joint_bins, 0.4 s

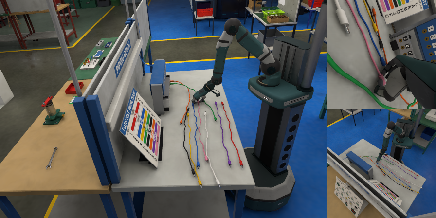R joints 36 39 135 -35 -32, 419 -269 -2, -6 -35 -93, 98 -19 0, 3, tips 17 33 106, 18 60 107, 6 43 74. Torso joints 680. Base. Camera 1118 1063 964, -25 -79 -55, -93 36 -9

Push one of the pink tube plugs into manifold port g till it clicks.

128 128 128 128 128 0 129 131 126 129 126 126 128 128 124 128 128 128 128
